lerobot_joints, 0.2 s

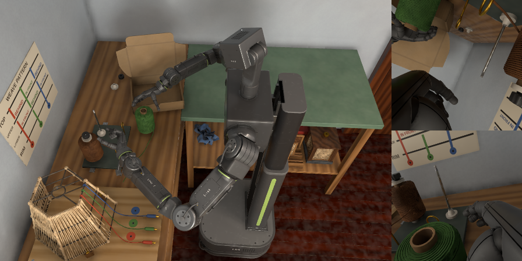R joints 19 65 -37 115 65 -23 64, 503 -185 120, 12 82 -56, 99 -14 0, 81, tips 13 -24 95, 18 103 95, 3 104 97, -11 104 93, -24 100 76. L joints 39 37 -47 97 -53 13 -7, 624 62 227, 90 -30 31, 22 94 26, 38, tips 12 -5 105, 12 -74 106, 5 -36 63, -8 -34 55, -18 -33 50. Torso joints 712. Base. Camera 182 884 1358, 4 -61 -79, -100 -7 0
{"right_j1.pos": 18.6, "right_j2.pos": 64.8, "right_j3.pos": -36.6, "right_j4.pos": 115.3, "right_j5.pos": 64.7, "right_j6.pos": -23.0, "right_j7.pos": 64.2, "right_grip.pos": 100, "right_thumb_x.pos": 12.7, "right_thumb_y.pos": -24.5, "right_thumb_z.pos": 95.2, "right_index_x.pos": 17.7, "right_index_y.pos": 103.2, "right_index_z.pos": 95.5, "right_middle_x.pos": 3.5, "right_middle_y.pos": 103.9, "right_middle_z.pos": 96.7, "right_ring_x.pos": -10.7, "right_ring_y.pos": 104.4, "right_ring_z.pos": 93.1, "right_little_x.pos": -24.2, "right_little_y.pos": 100.2, "right_little_z.pos": 75.8, "left_j1.pos": 38.9, "left_j2.pos": 37.2, "left_j3.pos": -47.3, "left_j4.pos": 96.8, "left_j5.pos": -52.8, "left_j6.pos": 13.1, "left_j7.pos": -6.9, "left_grip.pos": 47, "left_thumb_x.pos": 12.4, "left_thumb_y.pos": -4.6, "left_thumb_z.pos": 104.6, "left_index_x.pos": 12.3, "left_index_y.pos": -73.7, "left_index_z.pos": 105.7, "left_middle_x.pos": 5.5, "left_middle_y.pos": -36.3, "left_middle_z.pos": 62.6, "left_ring_x.pos": -8.4, "left_ring_y.pos": -33.8, "left_ring_z.pos": 55.4, "left_little_x.pos": -18.2, "left_little_y.pos": -32.5, "left_little_z.pos": 49.5, "t1.pos": 711.9, "forward.pos": 0.0, "left.pos": 0.0, "turn_left.pos": 0.0}

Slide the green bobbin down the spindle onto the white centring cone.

{"right_j1.pos": 17.7, "right_j2.pos": 59.7, "right_j3.pos": -35.8, "right_j4.pos": 115.3, "right_j5.pos": 56.7, "right_j6.pos": -26.1, "right_j7.pos": 68.7, "right_grip.pos": 100, "right_thumb_x.pos": 12.6, "right_thumb_y.pos": -24.9, "right_thumb_z.pos": 95.5, "right_index_x.pos": 17.5, "right_index_y.pos": 102.8, "right_index_z.pos": 95.9, "right_middle_x.pos": 3.5, "right_middle_y.pos": 104.1, "right_middle_z.pos": 96.6, "right_ring_x.pos": -11.0, "right_ring_y.pos": 104.4, "right_ring_z.pos": 93.0, "right_little_x.pos": -24.0, "right_little_y.pos": 100.2, "right_little_z.pos": 75.8, "left_j1.pos": 38.9, "left_j2.pos": 37.2, "left_j3.pos": -47.2, "left_j4.pos": 96.8, "left_j5.pos": -52.8, "left_j6.pos": 13.1, "left_j7.pos": -6.9, "left_grip.pos": 47, "left_thumb_x.pos": 12.4, "left_thumb_y.pos": -4.7, "left_thumb_z.pos": 104.6, "left_index_x.pos": 12.2, "left_index_y.pos": -73.9, "left_index_z.pos": 105.7, "left_middle_x.pos": 5.5, "left_middle_y.pos": -36.4, "left_middle_z.pos": 61.9, "left_ring_x.pos": -8.5, "left_ring_y.pos": -34.0, "left_ring_z.pos": 54.7, "left_little_x.pos": -17.6, "left_little_y.pos": -32.5, "left_little_z.pos": 49.5, "t1.pos": 711.9, "forward.pos": -0.2, "left.pos": 0.1, "turn_left.pos": 0.0}
